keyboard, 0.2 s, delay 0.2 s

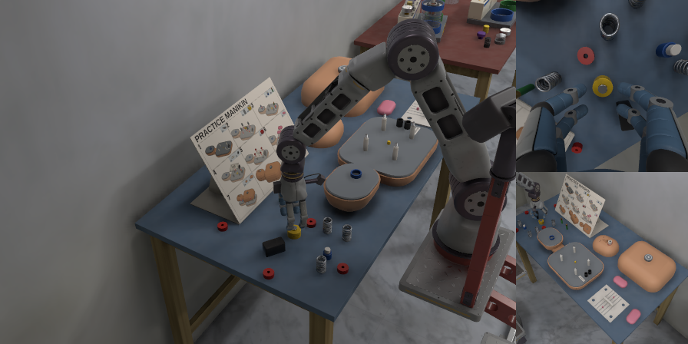R 47 1042 1172, -1 100 1, 20 1 -98, 44, tips 18 -30 147, 18 30 147, -18 30 147, -18 -30 147. Base. Camera 1108, -3 60 80, 100 5 0

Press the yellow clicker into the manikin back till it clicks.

> x1
